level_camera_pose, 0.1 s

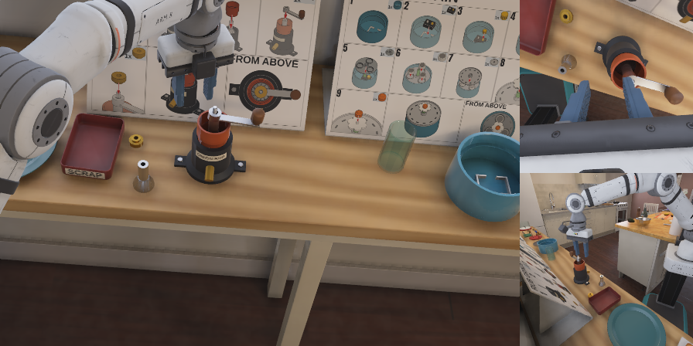R -18 871 862, 0 100 0, 92 0 40, 40. Camera 1055, 8 78 63, 99 -11 0
R496718465500600500592500540040

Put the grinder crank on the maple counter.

R496718465500600500595500532040
